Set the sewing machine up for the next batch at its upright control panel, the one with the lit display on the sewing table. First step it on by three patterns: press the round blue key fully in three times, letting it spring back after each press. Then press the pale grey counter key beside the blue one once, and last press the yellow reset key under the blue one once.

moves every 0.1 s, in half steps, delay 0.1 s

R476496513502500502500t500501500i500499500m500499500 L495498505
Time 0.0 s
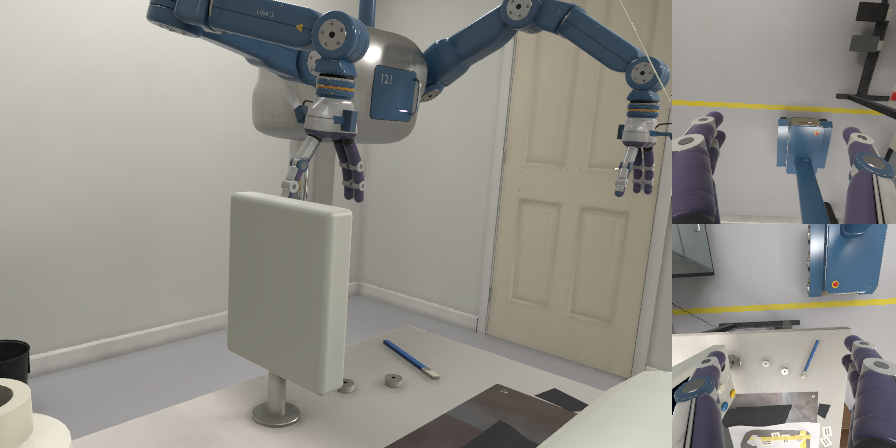C509 R491525474493600504570502572126t500425646i512574647m488574647e422449511 L654521552500600500430500429126t500575645i512426647m488426647e600422605

R478490503501498504500t500512500i500488500m500488500 L498496500
R484504500497494508500
R493506491493490511500t500511499i500489499m500489499 L499500504
R494508485490486513500t500507499i500490499m500490499
R495510478486482516500t500506500i500489500m500489500
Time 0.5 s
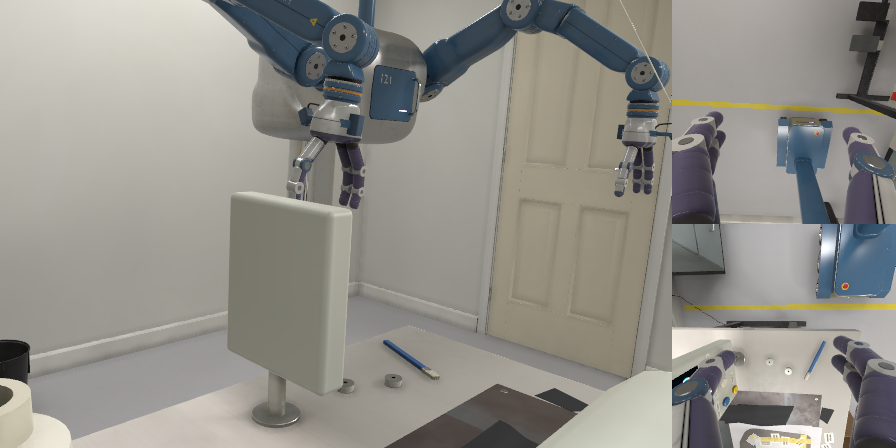C509 R492525470486599500565509575106t500438646i512561647m488561647e431433510 L655521552500600500430500429126t500575645i512426647m488426647e600422605

R497512474483478521500t500506500i500488500m500488500
R500514470481476521500t500506500i500488500m500488500
R504514469481476521500t500507500i500488500m500488500 L497498504
R504514467481478521500t500508500i500489500m500489500
R505516465481478521500t500509500i500495500m500495500
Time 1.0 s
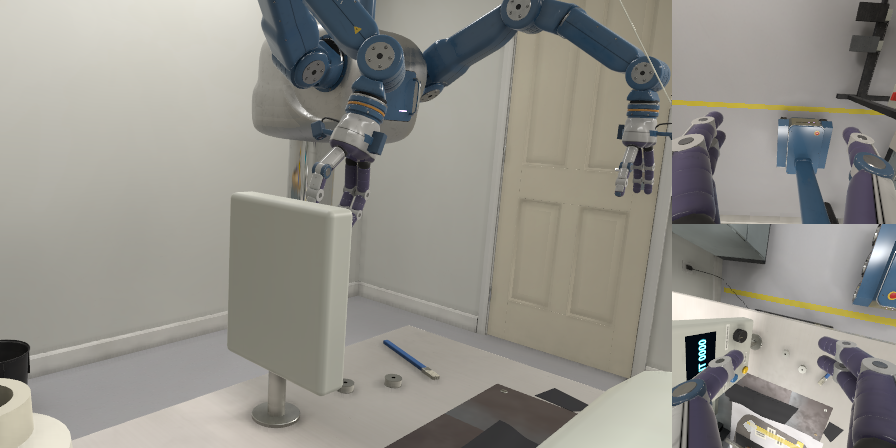C509 R495529461470593480544533583080t500447646i512544647m488544647e456419508 L655521552500600500430500429126t500575645i512426647m488426647e600422605

R505516465481476521500t500509500i500496500m500496500
R505516463481476523500t500509500
R507518463479476523500t500501500i500496500m500496500
R509518462481478521500t500513498i500487498m500487498
R509518460481476521500t500505500i500496500m500496500
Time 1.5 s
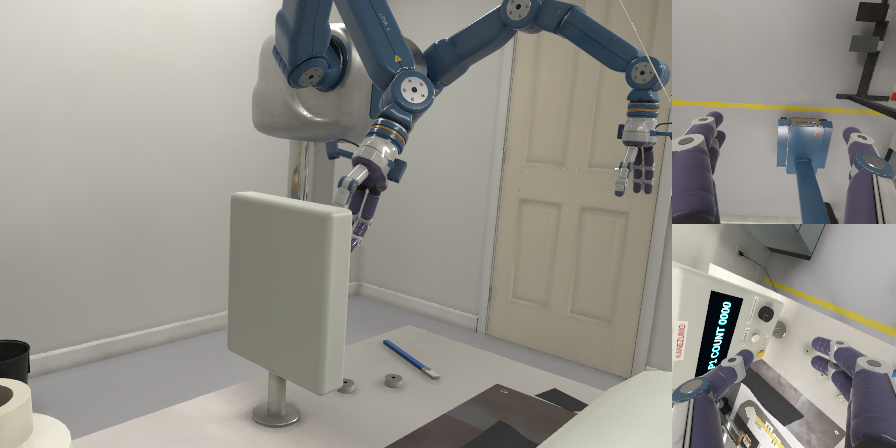C509 R499535449459580456517554583063t500457646i512537647m488537647e480419506 L655521552500600500430500429126t500575645i512426647m488426647e600422606

R507518461481476521500t500518497i500490498m500490498
R507518461479476523500t500497501i500507501m500507501
R509518458479478523500
R509518458479476521500
R509518458479476521500
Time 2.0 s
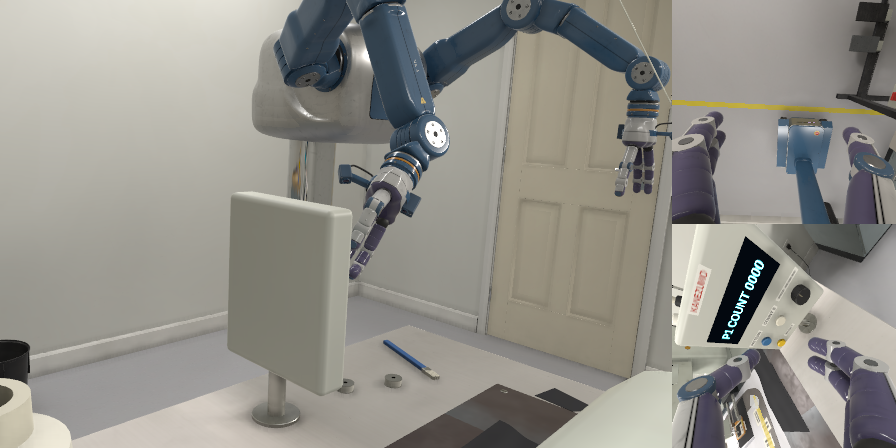C509 R503540437457562435488568573056t500463646i512536647m488536647e496430505 L655521552500600500430500429126t500575645i512426647m488426647e600422606

R508520457479476523500
R506520455481476523500
R507518459481478521500
R507516461480480519500
R504512467484482516500
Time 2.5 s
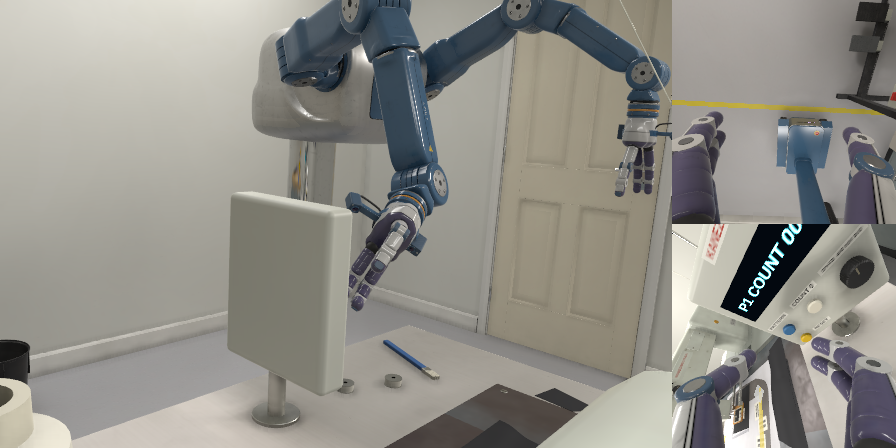C509 R507546425462541417460574555060t500461646i512538647m488538647e504445503 L655521552500600500430500429126t500575645i512426647m488426647e600422606

R500510472488484514500
R497506478489488512500
R496504486493492507500
R497500494497496504500
hold
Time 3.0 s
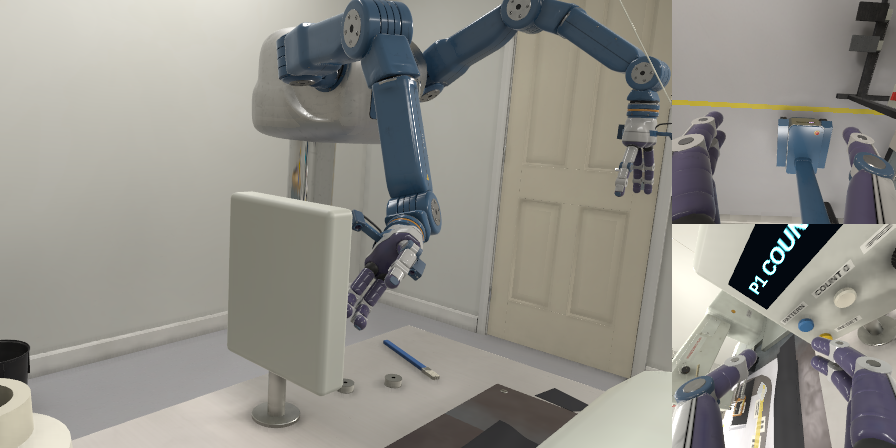C509 R509548418469530410447573543060t500461646i512538647m488538647e506455502 L655521552500600500430500429126t500575645i512426647m488426647e600422606

R494494503498500500500
hold
hold
R495498495
R496498482
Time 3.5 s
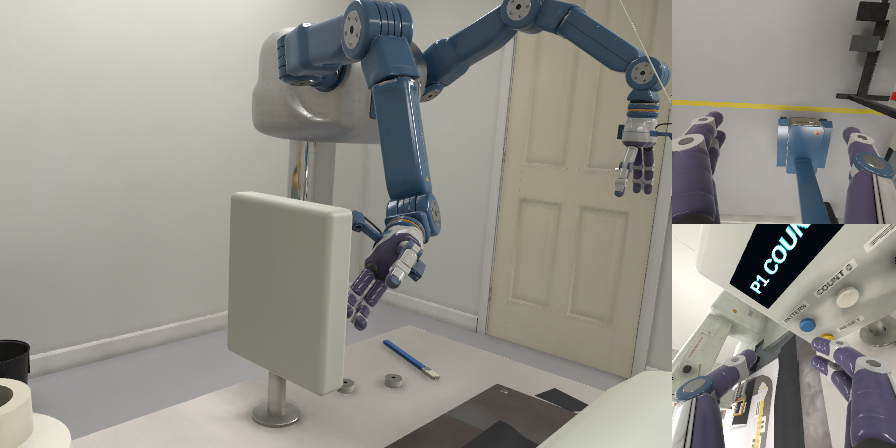C509 R509548418469530410447573542060t500461646i512538647m488538647e506456502 L655521552500600500430500429126t500575645i512426647m488426647e600422605

R493498477
R487498478
R481498478
R475496481
R476496485
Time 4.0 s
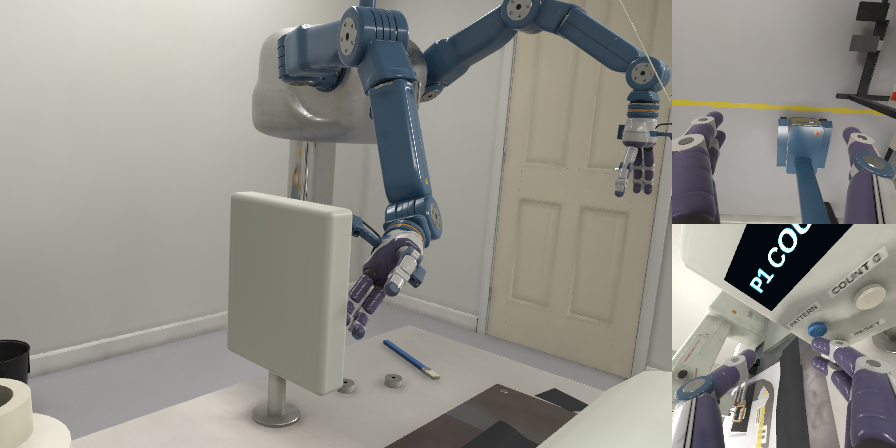C509 R508549411469530410447573542060t500461646i512538647m488538647e504459501 L655521552500600500430500429126t500575645i512426647m488426647e600422605

R479496491
R483496494
R485494496
hold
hold
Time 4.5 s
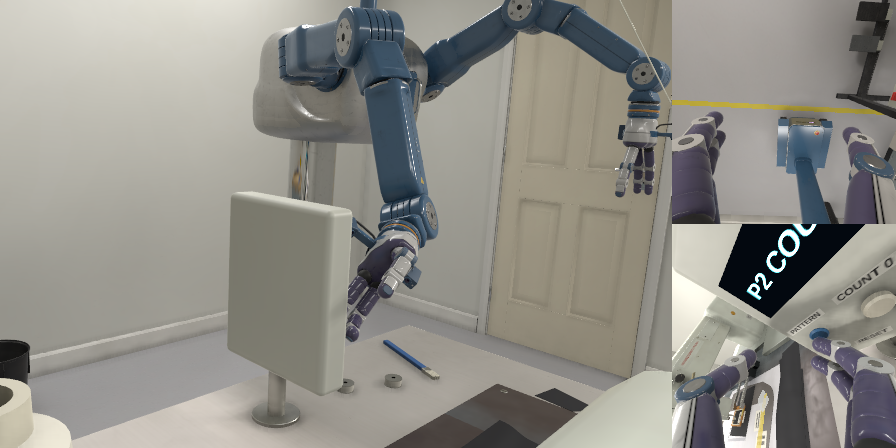C509 R506549409469530410447573543061t500461646i512539646m488538647e502459500 L655521552500600500430500429126t500575645i512426647m488426647e600422606

R493496507
R502496516498500502500
R506498517i500500501
R504496514
R492496503
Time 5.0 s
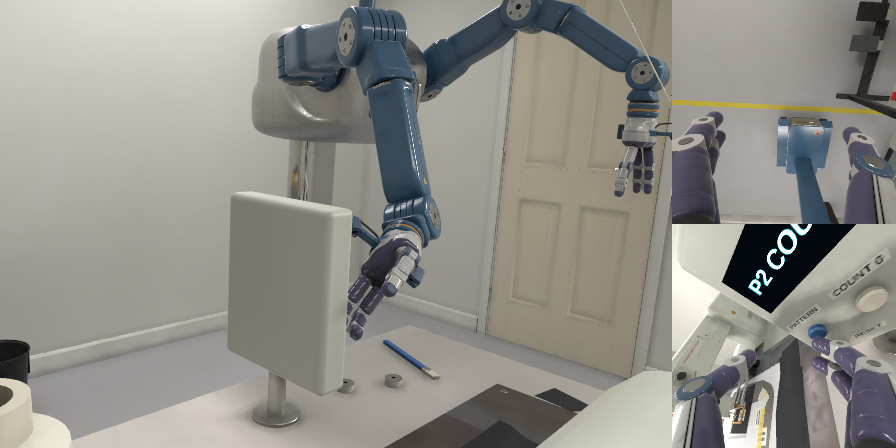C509 R508549411469530410447573543060t500461646i512538647m488538647e504459501 L654521552500600500430500429126t500575645i512426647m488426647e600422606

R481494491
R476496487
R479496491
R483496496i500499500
hold
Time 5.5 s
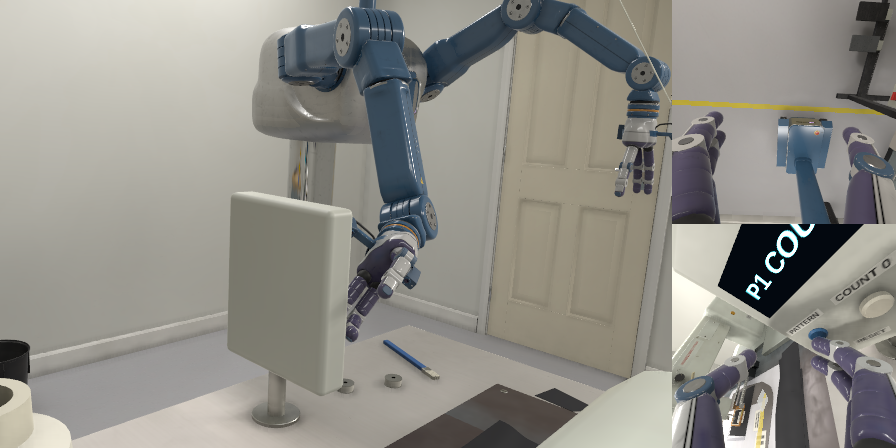C509 R506549409469530410447573543060t500461646i512538646m488538647e502459500 L655521552500600500430500429126t500575645i512426647m488426647e600422605

R495496505
R502496514
R506496517
R504496514
R492496501
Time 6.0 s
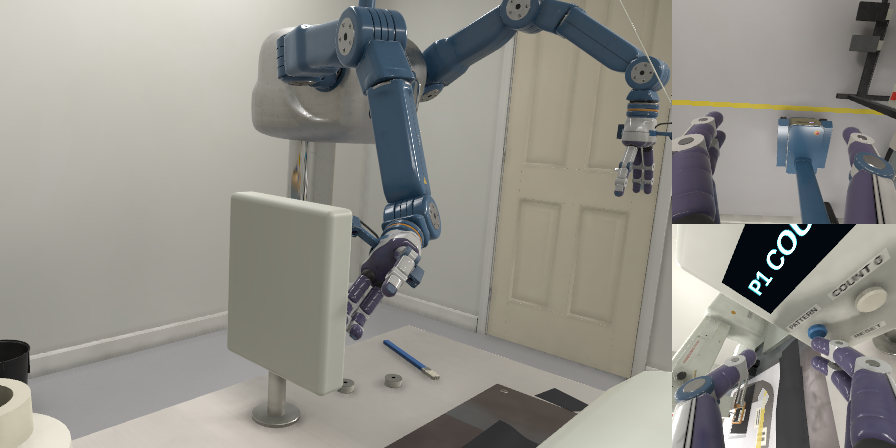C509 R508549411469530410447573543060t500461646i512538647m488538647e504459501 L654521552500600500430500429126t500575645i512426647m488426647e600422605

R481496491
R476496487
R479496491
R483494496i500501500
R485494496
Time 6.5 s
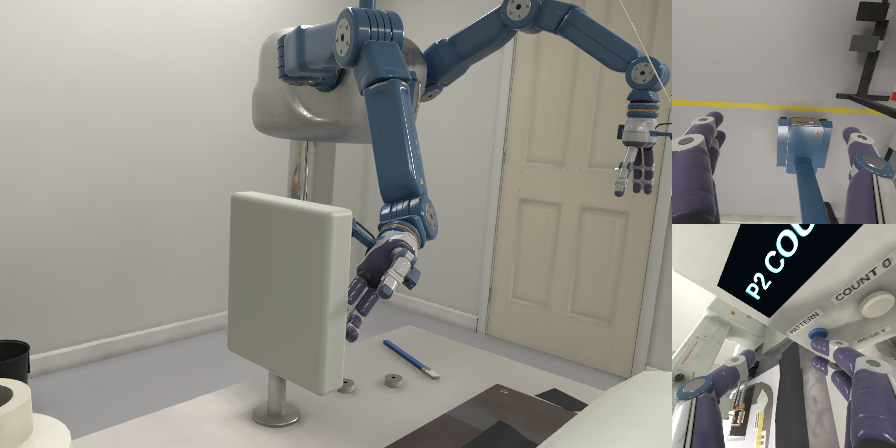C509 R506549409469530410447573543060t500461646i512537646m488538647e502460500 L655521552500600500430500429126t500575645i512426647m488426647e600422605

hold
hold
R495496507
R504496518
R504498530i500501501
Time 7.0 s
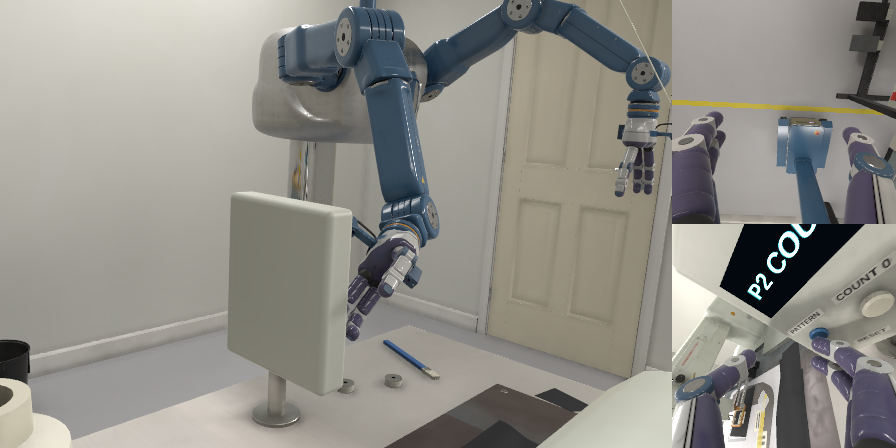C509 R507549410468530410448573543060t500461646i512538646m488538647e503459500 L655521552500600500430500429126t500575645i512426647m488426647e600422606

R495498539
R478496545
R459496544i500499500
R452496533
R454496518
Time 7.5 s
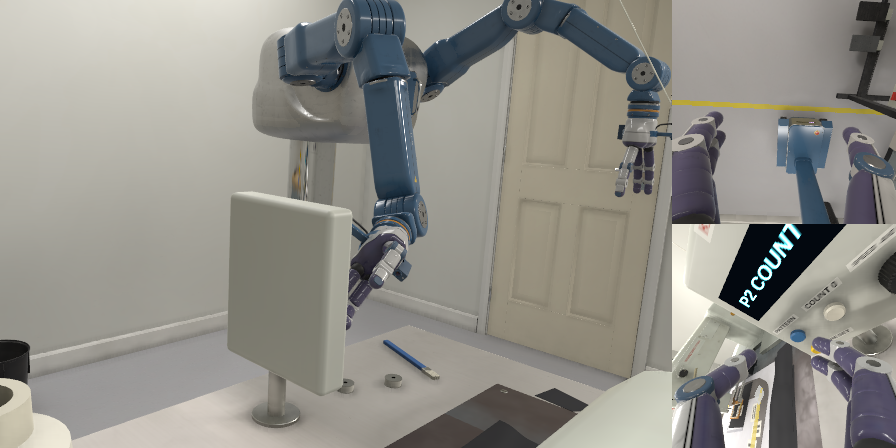C509 R503549420469530410447573542061t500461646i512539647m488538647e502455500 L655521552500600500430500429126t500575645i512426647m488426647e600422605

R462498503
R469496492
R476496489
R481496491
hold
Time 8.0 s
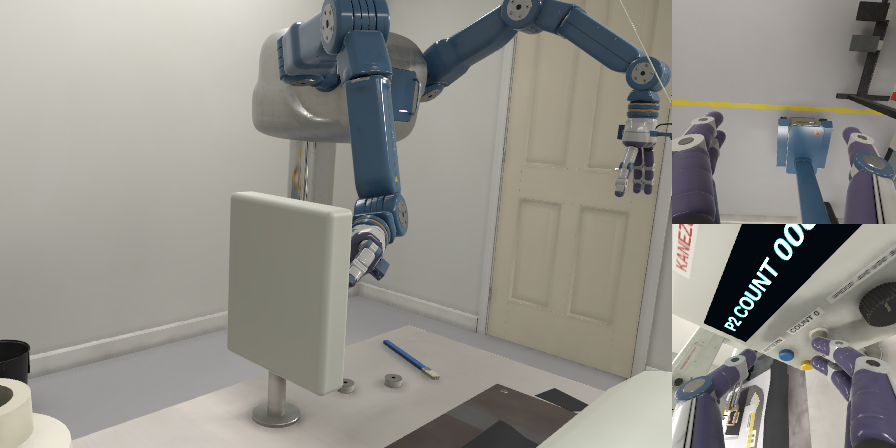C509 R496549419469530410447573543060t500461646i512538647m488538647e496454498 L655521552500600500430500429126t500575645i512426647m488426647e600422605

R487494496
hold
hold
R499496506
R510498515i500501501
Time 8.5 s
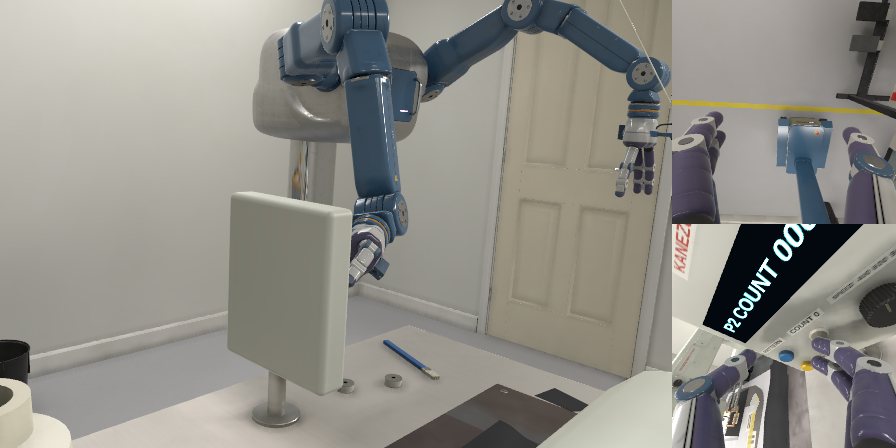C509 R496549419468530410448573543060t500461646i512538646m488538647e496454498 L655521552500600500430500429126t500575645i512426647m488426647e600422606

R522508513
R529518502
R536530485i500499500
R536538471
R525536464
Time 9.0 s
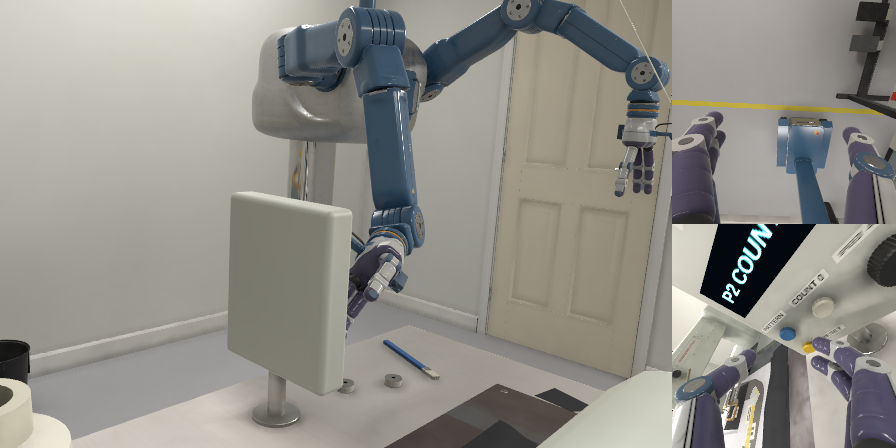C509 R504554418468529410447573543061t500461646i512539647m488538647e503459501 L655521552500600500430500429126t500575645i512426647m488426647e600422606

R512526468
R497512476
R483502482
R478496487
R481496491
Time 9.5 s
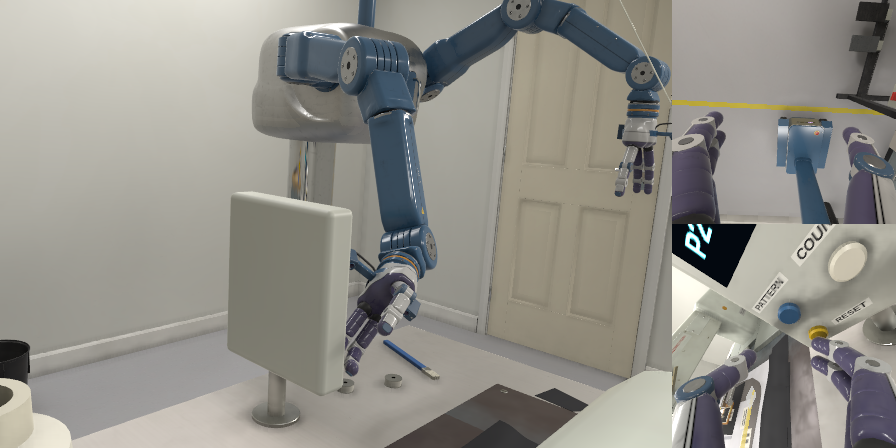C509 R507560410468530410447573543060t500461646i512538647m488538647e505471502 L655521552500600500430500429126t500575645i512426647m488426647e600422606

R483494496
hold
hold
hold
R495494507t500494500i500507501m500506500
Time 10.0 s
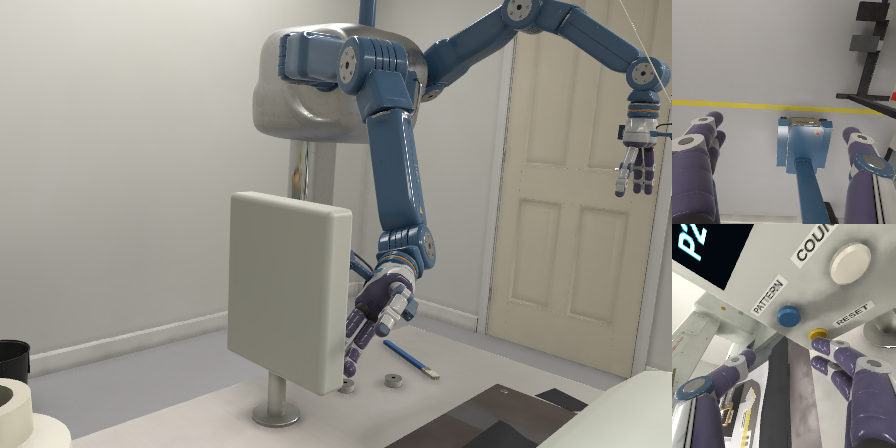C509 R506560409468530410448573543060t500461646i512538646m488538647e505471502 L655521552500600500430500429126t500575645i512426647m488426647e600422605

R506494517t500482500i500521500m500518500
R518494530t500471500i500537498m500529500
R525490537t500469499i500540495m500527500
R536478546t500480499i500520498m500517500
R541468551t500490499i500506500m500511499
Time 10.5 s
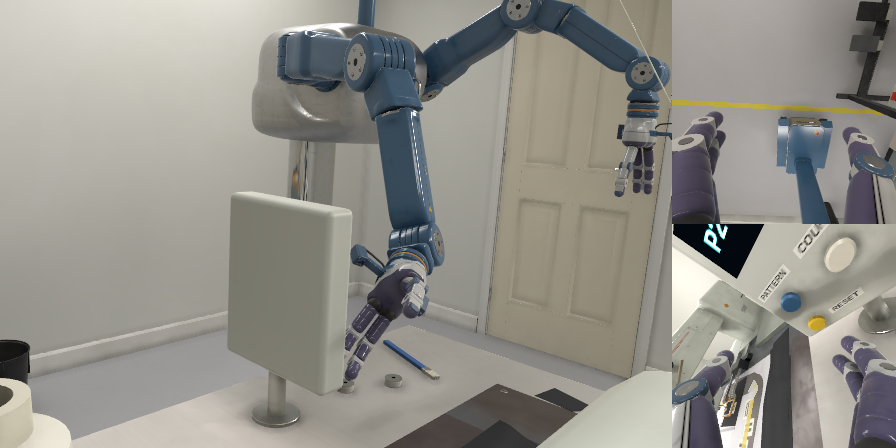C509 R512559415469530410447573543123t500430646i512575645m488566647e508469503 L655521552500600500430500429126t500575645i512426647m488426647e600422605

R538462545t500496499i500497502
R529464538t500499500i500497502
R520468528
R513474518
R503484510
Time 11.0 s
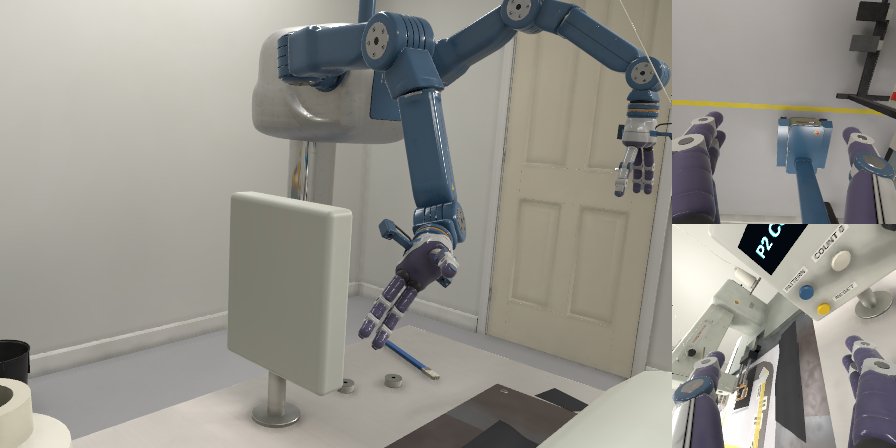C509 R521551424469530410447573542126t500425645i512574646m488574646e515459507 L655521552500600500430500429126t500575645i512426647m488426647e600422605

R497494506
hold
hold
hold
hold
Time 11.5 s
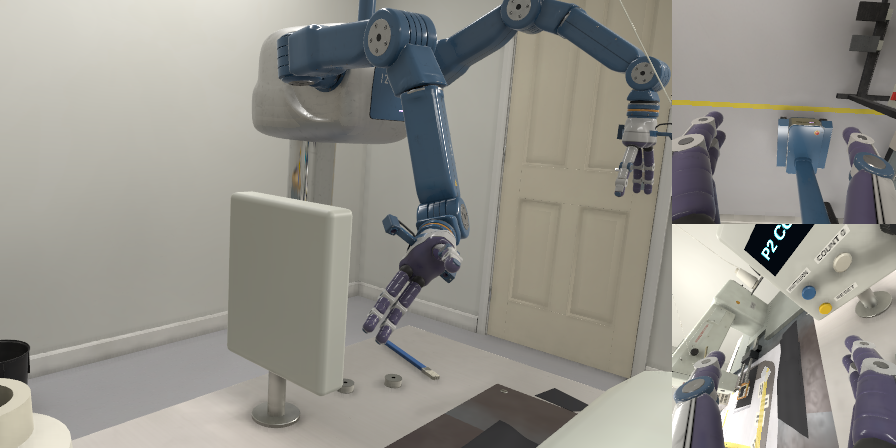C509 R522550425469530410447573543126t500425645i512574647m488574646e516458508 L655521552500600500430500429126t500575645i512426647m488426647e600422605

R492496503
R493494505
hold
R494496503
hold
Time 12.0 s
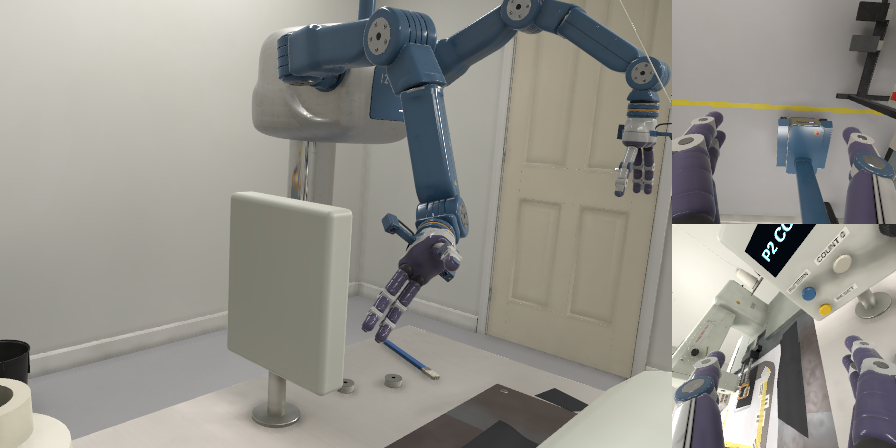C509 R522550425469530410447573543126t500425645i512574647m488574646e516457508 L655521552500600500430500429126t500575645i512426647m488426647e600422605

hold
hold
hold
hold
hold
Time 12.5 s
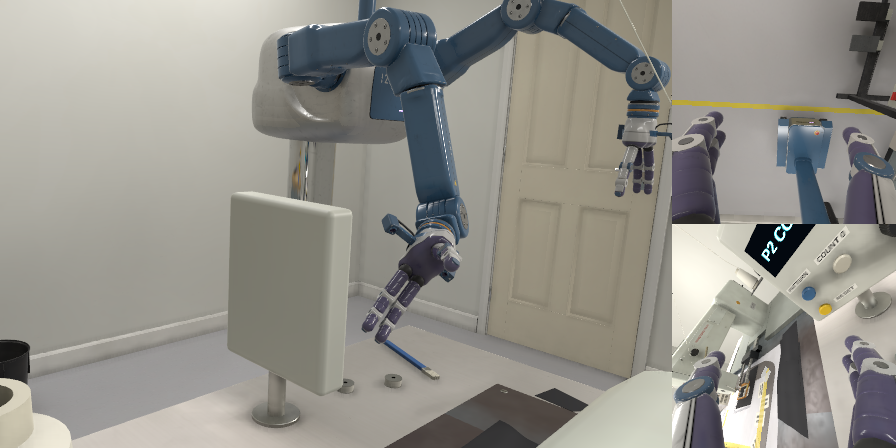C509 R522550425469530410447573543126t500425645i512574647m488574646e516458508 L655521552500600500430500429126t500575645i512426647m488426647e600422605

hold
hold
hold
hold
hold
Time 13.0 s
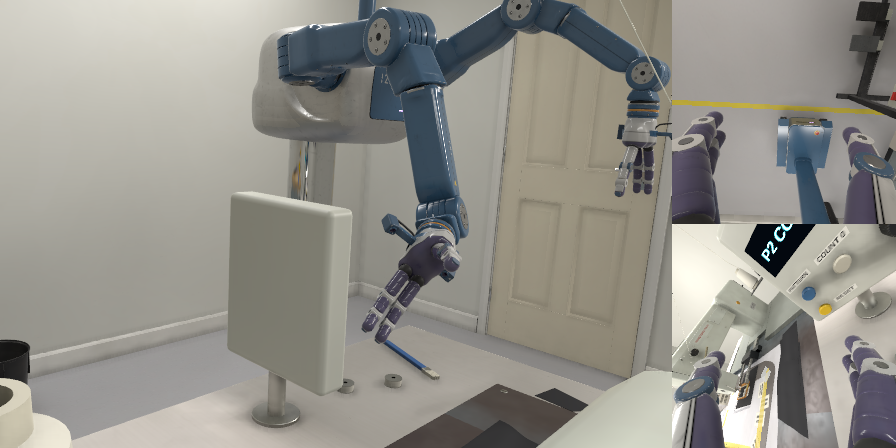C509 R522550425469530410447573543126t500425645i512574647m488574646e516458508 L655521552500600500430500429126t500575645i512426647m488426647e600422605

hold
hold
hold
hold
hold
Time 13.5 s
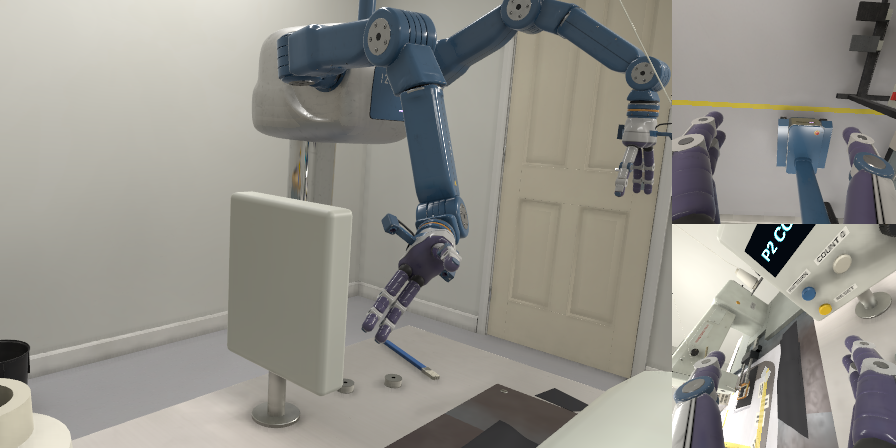C509 R522550425469530410447573543126t500425645i512574647m488574646e516458508 L655521552500600500430500429126t500575645i512426647m488426647e600422605

done
